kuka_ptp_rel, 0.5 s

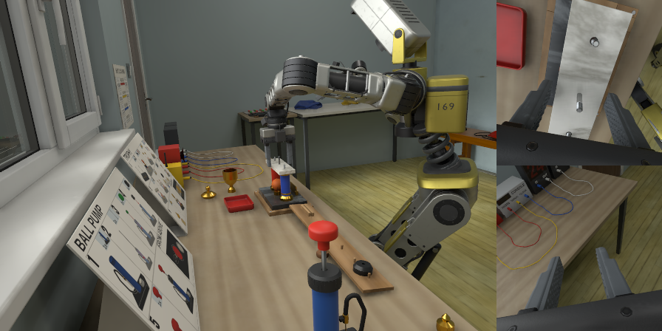R joints 18 57 15 138 -132 93 35, 436 -351 315, 84 -8 -53, -9 -100 0, 40. L joints 111 42 -118 105 -78 73 6, 434 187 147, 0 0 -100, -79 -62 0, 62. Torso joints 339. Base. Camera -46 1327 463, 45 -86 -25, -89 -45 -8

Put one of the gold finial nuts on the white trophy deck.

R: PTP_REL {A1 0.41, A2 0.15, A3 -0.26, A4 -0.12, A5 0.14, A6 0.11, A7 0.10}
L: PTP_REL {A1 8.01, A2 12.66, A3 0.11, A4 0.84, A5 2.79, A6 9.13, A7 -11.19}
SET_torso({t1 -1.1})
